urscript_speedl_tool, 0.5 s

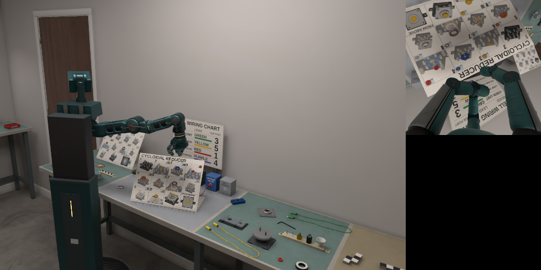R -132 628 1766, -17 81 56, -44 -57 69, 30, tips 0 22 125, 20 12 153, -21 12 153. Base. Camera 1805, 1 28 96, 100 -3 0

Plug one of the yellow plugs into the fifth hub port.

speedl(in_tool([0.000, 0.000, 0.000, 0.00, 0.00, 0.00]), a=5)
rq_move(203)
set_thumb([0.000, 0.000, 0.000])
set_index([0.000, 0.000, 0.000])
set_middle([0.000, 0.000, 0.000])
set_base([-0.122, -0.006, 0.208])
